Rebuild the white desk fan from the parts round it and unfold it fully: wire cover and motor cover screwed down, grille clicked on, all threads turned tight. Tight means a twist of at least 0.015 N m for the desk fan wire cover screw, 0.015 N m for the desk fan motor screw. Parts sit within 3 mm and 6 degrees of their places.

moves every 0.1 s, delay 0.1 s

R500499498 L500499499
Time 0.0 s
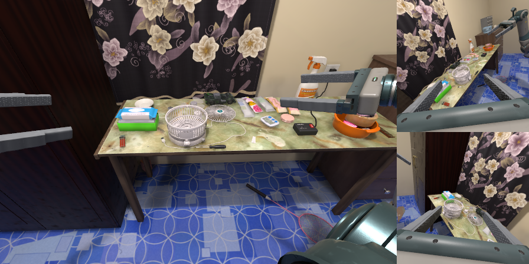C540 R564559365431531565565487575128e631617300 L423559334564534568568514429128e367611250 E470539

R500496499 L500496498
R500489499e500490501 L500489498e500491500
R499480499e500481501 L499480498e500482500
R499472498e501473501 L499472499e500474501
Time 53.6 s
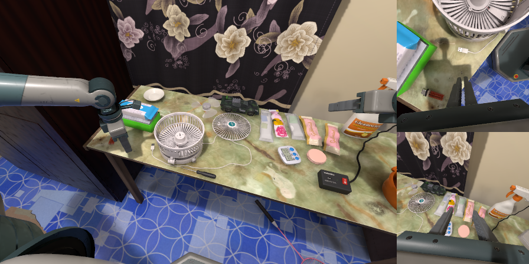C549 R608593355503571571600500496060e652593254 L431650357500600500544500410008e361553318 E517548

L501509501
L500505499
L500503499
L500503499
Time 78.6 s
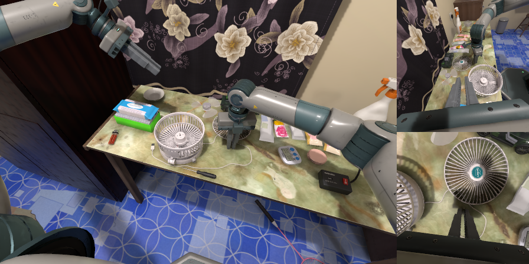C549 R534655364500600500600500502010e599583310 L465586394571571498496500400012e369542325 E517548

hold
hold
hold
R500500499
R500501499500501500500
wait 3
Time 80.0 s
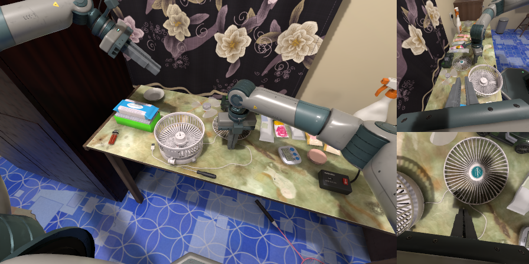C549 R534655364500600500600500501003e599584310 L465586394571570498496500400012e369542326 E517548

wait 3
R501498499
R501496499
R501492499
R500489499
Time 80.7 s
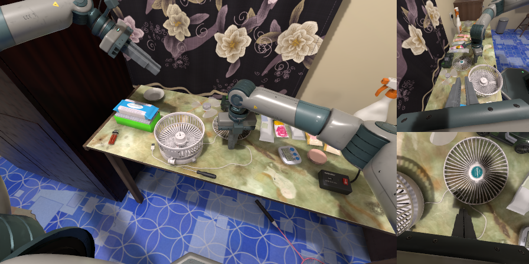C549 R534655364500600500600500501000e599583310 L465586394571571498496500400012e369542325 E517548

R500490499
hold
hold
hold
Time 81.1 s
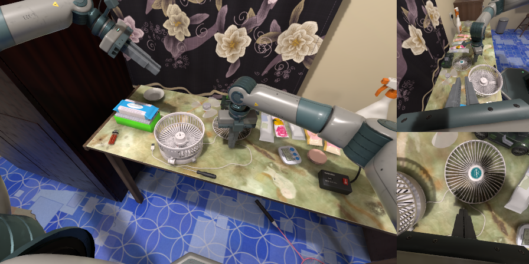C549 R534652364500600500600500501000e600582310 L465586394571570498496500400012e369542325 E517548

hold
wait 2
R501478499 L524508491504506499503
R501459499502498500500 L547518483509513498500
R506453501509490499500 L566527476513519498497
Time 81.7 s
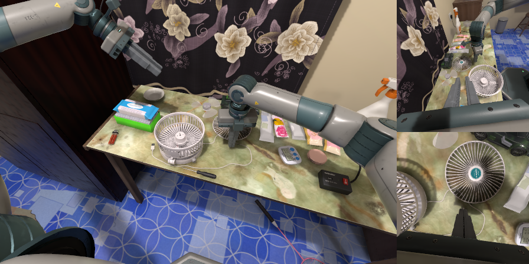C549 R534649364500600500600500501000e600581310 L469587394571570497494502400015e370543326 E517548

R511462501517481498500 L572530473514521498500e530511527
R514473502524473497500 L572530472514521497497e533511528
R515479502528469497500 L572530472514521497500e537513529
R515482502529467497500 L572530472514521497500e543514531
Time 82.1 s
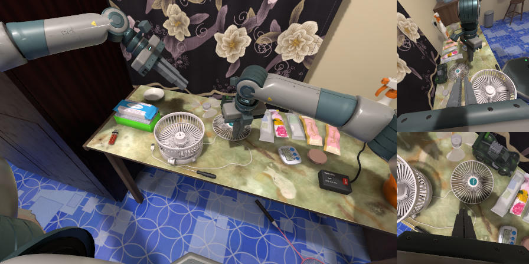C549 R537637365501598519597495522000e607574309 L491598385571569491471518406009e378546334 E517548

R514483502529467497500 L572530473514521497500e547516531
R514482502529467497500 L572530473514521497500e550517530
R513482501529467496500 L571530474514520497500e552518528
R512481500529467496500 L566531475512517497500
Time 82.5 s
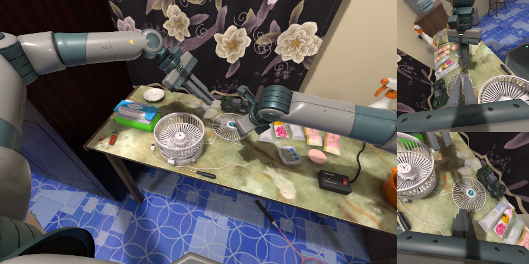C549 R542631367489585552580476555000e627573296 L518610376570569484448535422009e396552346 E517548

R511482499528469496500 L560532478510514498500
R508486498520478498500 L551533482
R504492497511487499500 L542532486503504499500
R500497498504495500500 L526523491
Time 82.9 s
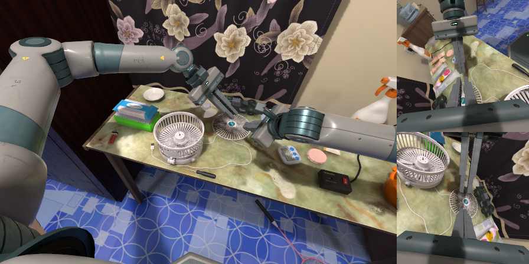C549 R544626367475571566562459567000e636574286 L534619371569570481440542432009e408556351 E517548

L512512495
L503503498
hold
hold
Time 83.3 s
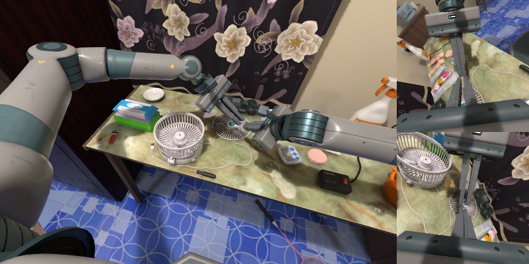C549 R544626366474569567560458568000e638575284 L539623369570569481440542432009e414559353 E517548

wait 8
R500499500 L499499500
Le503498501
R499499500
hold
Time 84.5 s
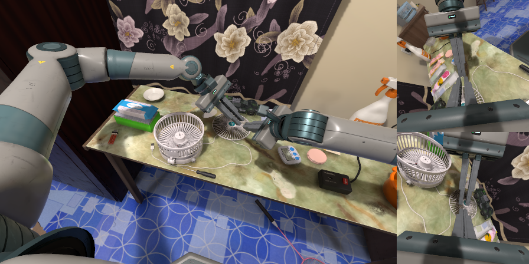C549 R544626367474569567560458568000e638575284 L539623369570569481440542432009e414559353 E517548

hold
hold
L503501498
L505503498
L506504497
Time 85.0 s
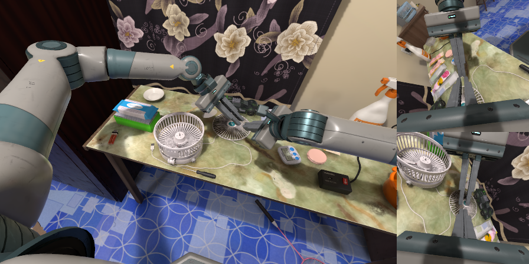C549 R544626367474569567560458568000e638575284 L539623369570569481440542432009e414559353 E517548

L505504498
L504503498
R500499499
hold
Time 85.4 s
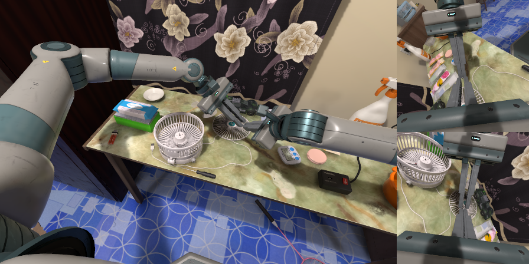C549 R544626367474569567560458568000e638575284 L541625369570569481440542432009e416560353 E517548

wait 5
L500500499
hold
hold
hold
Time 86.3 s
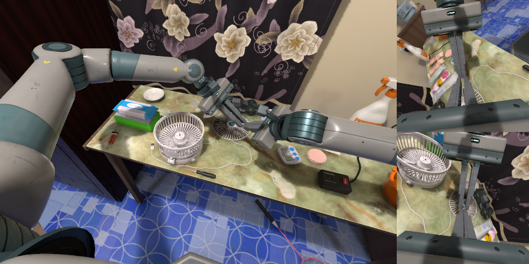C549 R544626367474569567560458568000e638575284 L541626369570569481440542432009e416560353 E517548

hold
hold
hold
hold
L500499499500500500497
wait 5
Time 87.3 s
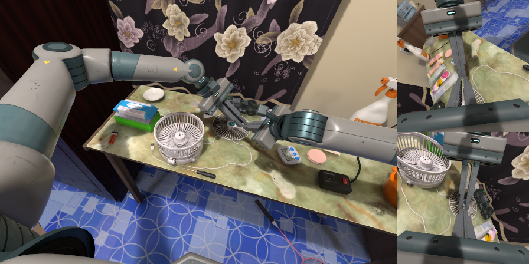C549 R544626367474570567560458568000e638575284 L541626369570569481440542432007e416560353 E517548

hold
hold
hold
hold
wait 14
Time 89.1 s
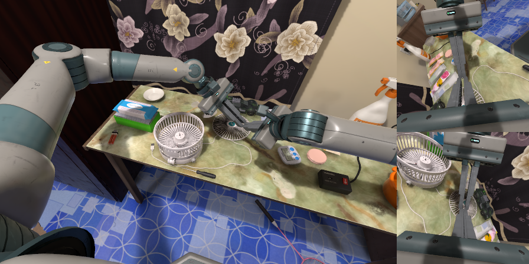C549 R544626367474570567560458568000e638575284 L541626369570569481440542432007e416560353 E517548

hold
hold
hold
hold
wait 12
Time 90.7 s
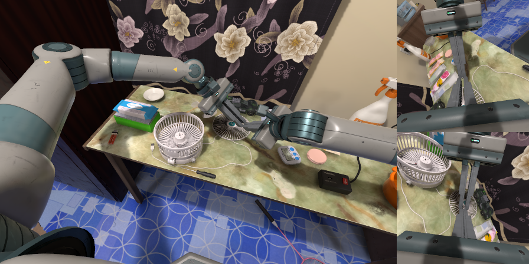C549 R544626367474570567560458568000e638575284 L541626369570569481440542432007e416560353 E517548

hold
hold
hold
hold
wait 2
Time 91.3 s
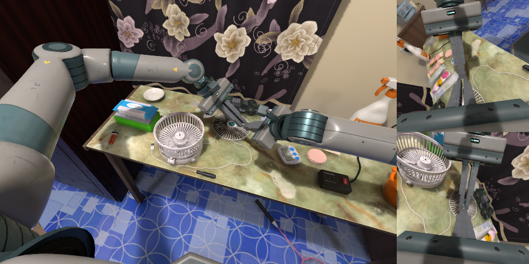C549 R544626367474570567560458568000e638575284 L541626369570569481440542432006e416560353 E517548

hold
hold
L500499499500500500509
L500499499500500500509
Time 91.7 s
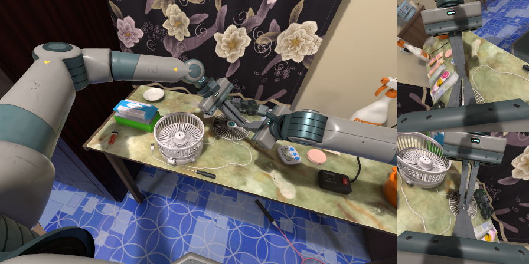C549 R544626367474570567560458568000e638575284 L541626369570569481440542432006e416560353 E517548

hold
hold
hold
hold
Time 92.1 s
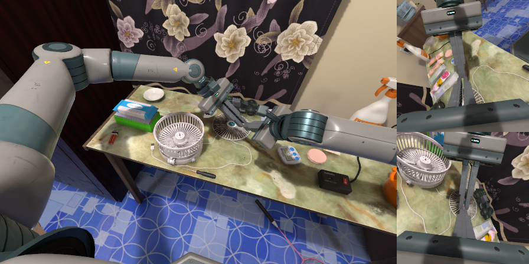C549 R544626367474570567560458568000e638575284 L541626369570569481440542432006e416560353 E517548

hold
hold
R500499499500500500512 L500499499500500500507
hold
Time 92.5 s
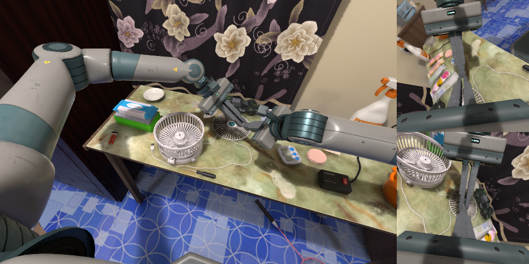C549 R544626367474570567560458568000e638575284 L541626369570569481440542432006e416560353 E517548

L500499499500500500507
L500499499500500500507
L500499499500500500507
hold
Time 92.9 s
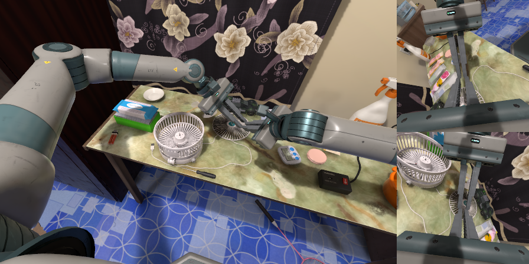C549 R544626367474570567560458568008e638575284 L541626369570569481440542432016e416560354 E517548

L500499499500500500507
hold
L500499499500500500507
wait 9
R513495487499499502500 L484486501500498502500
R524490478497498504500 L469474503500496505500
R527483483492495508500 L456468505501493510500
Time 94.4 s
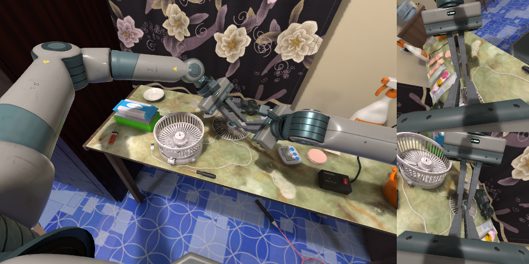C549 R545624364470569566560460569012e641574281 L540623367569570481440541431014e415558353 E517548

R524479494486494512500 L447468508501491513507
R503467510484491516500 L456474500500491515500
R497465518483490518500e499479505 L456482500499490516497e484459490
R496463521483490519500e493500510 L454485500499489517500e486460490
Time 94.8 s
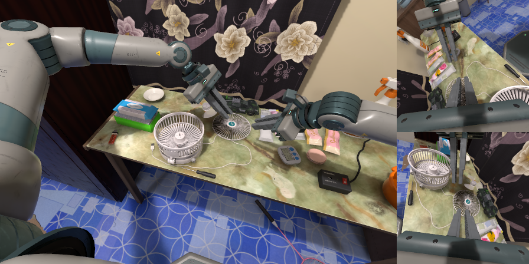C549 R551619364458573553559478578012e646567276 L525615370561578488442534426005e406547351 E517548

R496468516486491517500e491513510 L449488498499488519497e485461488
R496478508491494512500 L442491497499486521500e486463487
L435495497499485523500
L431498497500484525500
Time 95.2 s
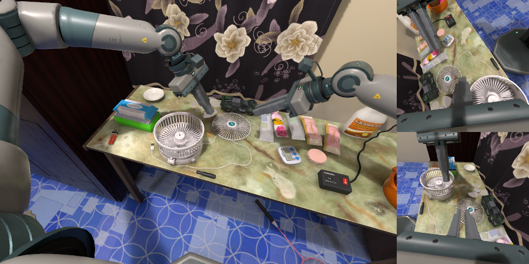C549 R550609369440571537553500585012e644567279 L505611369542591495449519416000e399531345 E517548

L431503497500484525500
R500500499 L432510497500484525500e494480491
L436519497499484523500e498487495
L441527497499485522500e502494499
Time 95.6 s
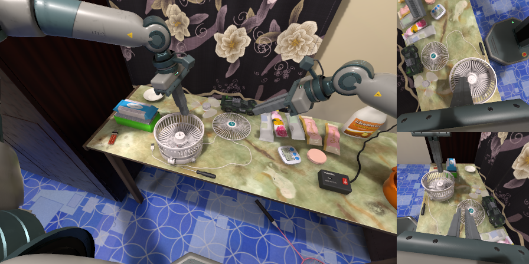C549 R550609370440571537553500585012e644567279 L486613369519598500460508409000e396525342 E517548

L453535498499489517500e502509504
L470541498500493511500e502525508
L485546498500497506500
L495548499
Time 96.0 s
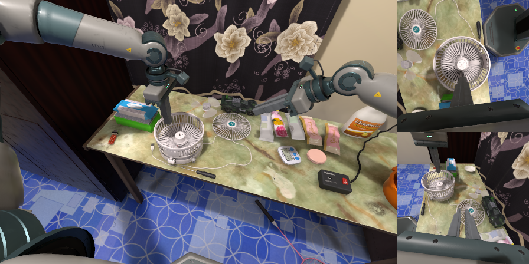C549 R550609370440571537553500585012e644567279 L471627368501600500471500404000e395529342 E517548

L499539499
L500524499
hold
L500502499
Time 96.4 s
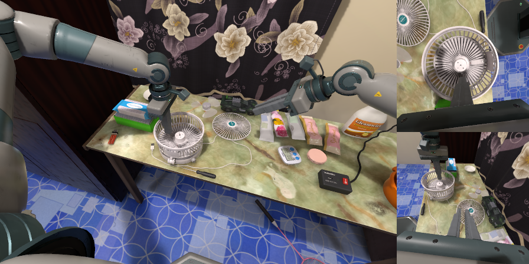C549 R550609369440571537553500585012e644567279 L471637368500600500471500404000e396535344 E517548

hold
hold
hold
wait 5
R499509490500489492497 L500476499
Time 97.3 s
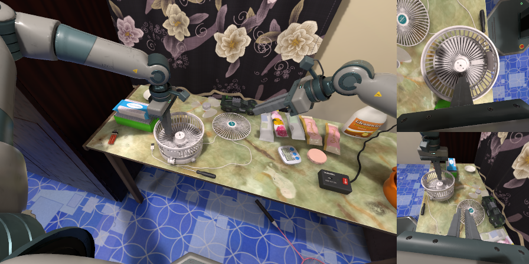C549 R550609369440571537553500585012e644567279 L471637368500600500471500404000e396535344 E517548

R499519482501478484500 L501455499500499499500
R498526476501470478500 L505446499499497492500e480480485
R498528474501467475500 L509453498497495483500
R499529474500466474500 L514465498495492474500
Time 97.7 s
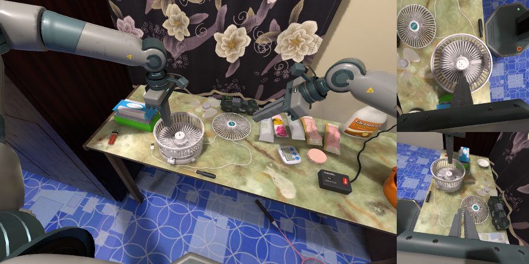C549 R549615364446580525532492595008e642566282 L471625368504600500473501404000e393531342 E517548

R500529475500466474500 L517472499494490468500
R501529475500466474500 L519477499494489465500
R502528476500467474500 L520477499494488463500
R503527476500467474500 L520476499494488463500
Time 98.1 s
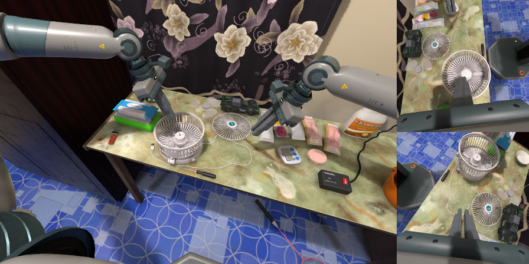C549 R549626355469595506485489598008e633562293 L478615368544590496486502401000e375538331 E517548

R503528477500467475500 L518476500494489465500e467530473
R503530479500469477500 L512482501496492475500
R503534483500474480500e473500521 L507489501
R503539488500483487500e479509515 L504495500500498494500
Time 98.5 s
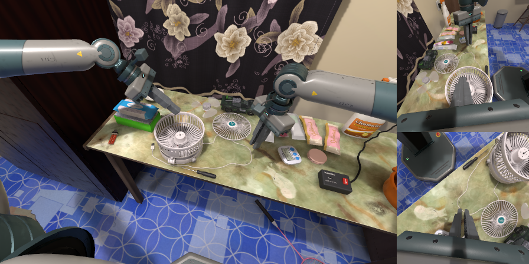C549 R550635349491600500453496588008e626559299 L483609368569573497496500400000e367545324 E517548

R502541493500491493500
R501531497
R500517498
hold
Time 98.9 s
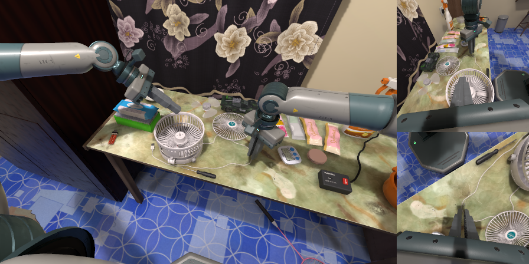C549 R551647347500600499443501582008e621563302 L483609369571570498497500400000e366546323 E517548

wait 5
R501499499
L501498498
hold
R501499499
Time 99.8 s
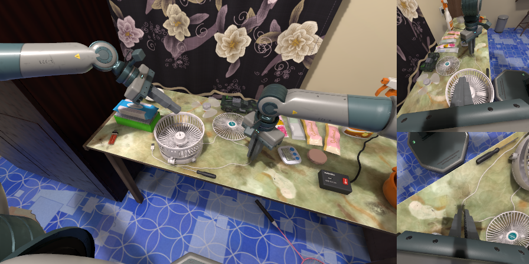C549 R551648347500600499443501582008e621564302 L483609368571570498497500400000e366546323 E517548

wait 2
R495505509500498500500 L501499499
R489511518501496500500
R486514521501495500500
R488512518501495500500
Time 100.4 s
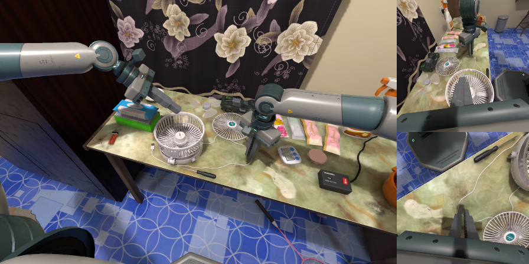C549 R549650351500600500441500581008e619565304 L483609369571571498497500400000e366546323 E517548

R493509511
R497508505
R500507501
R500505499
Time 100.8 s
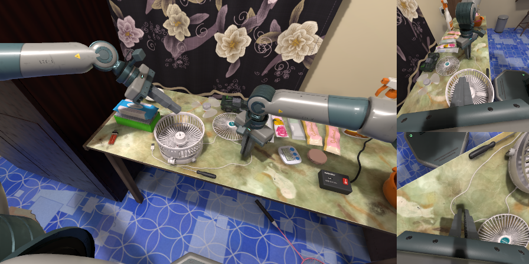C549 R546654355500600500438500579008e614568306 L483609368571570498497500400000e366546323 E517548

R500503499
R500502499
hold
hold
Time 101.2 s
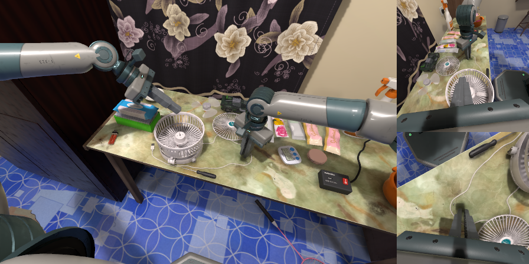C549 R546655355500600500438500579008e614569306 L483609368571570498497500400000e366546323 E517548

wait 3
R502500497
R504499494
R506499492
R506499491
R506499492
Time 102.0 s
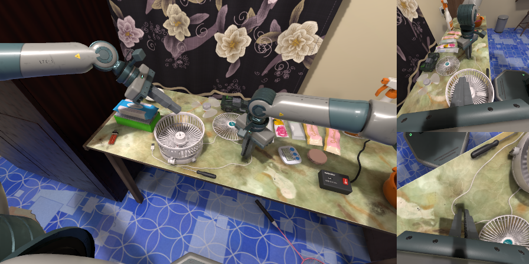C549 R547655353500600500438500579008e615569306 L483609368571570498497500400000e366546323 E517548

R506499492
R506499493
R506499492
R506499492
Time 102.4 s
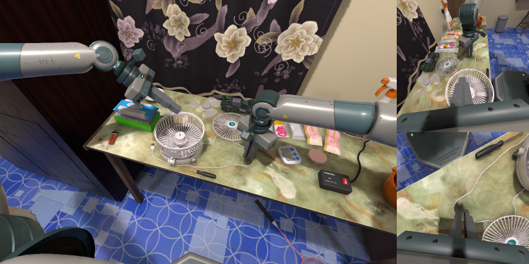C549 R549655351500600500438500579008e617569304 L483609368571570498497500400000e366546323 E517548

R506499492
R504499492
R502499493
R500499494
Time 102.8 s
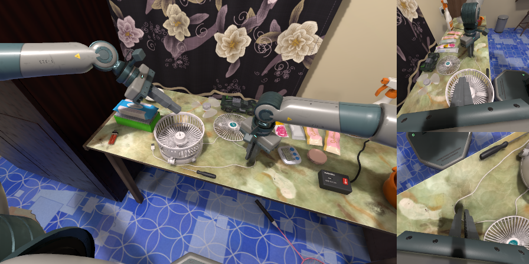C549 R550655349500600500438500579008e619568303 L483609368571570498497500400000e366546323 E517548

R499498496
R497498496
R497499496
R497500496
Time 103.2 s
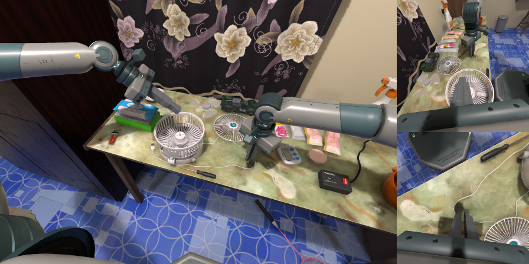C549 R550655347500600500438500579008e620568303 L483609368571570498497500400000e366546323 E517548

hold
hold
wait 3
R500498499
hold
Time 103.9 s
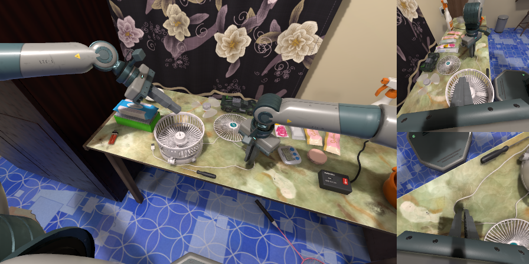C549 R549655347500600500438500579008e620569303 L483609368571570498497500400000e366546323 E517548

R499498499
R499500499
hold
hold
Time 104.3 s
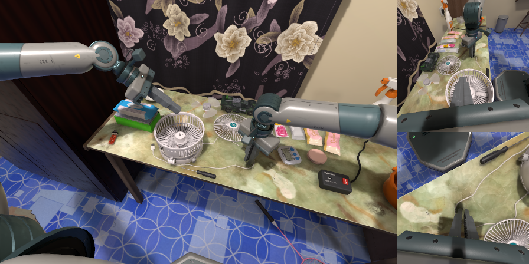C549 R549655347500600500438500579008e619569303 L483609368571570498497500400000e366546323 E517548

hold
hold
R501499499500500500497
hold
hold
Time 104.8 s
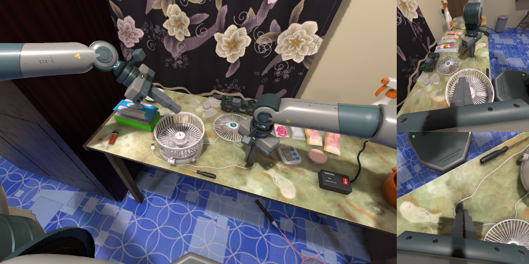C549 R549655347500600500438500579001e619569303 L483609368571570498497500400000e366546323 E517548

hold
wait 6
R500499499500500500508
hold
hold
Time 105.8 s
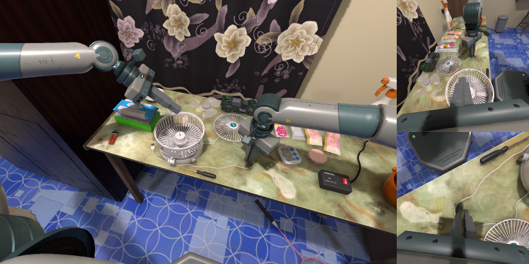C549 R549655347500600500438500579008e619569303 L483609368571570498497500400000e366546323 E517548

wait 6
R501499499
R501498499
hold
R501499499
R501500499
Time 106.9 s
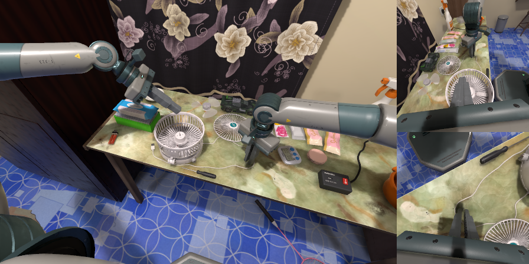C549 R549655347500600500438500579008e619568303 L483609368571570498497500400000e366546323 E517548

hold
hold
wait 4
R501499499500500501497
hold
